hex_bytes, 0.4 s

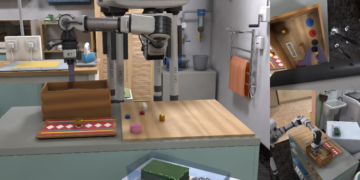R -261 259 1326, 1 100 1, -14 -1 99, 18. Base. Camera 390, 0 23 97, 100 2 0

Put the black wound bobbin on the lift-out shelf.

80780E8B3800800800FEE800800800
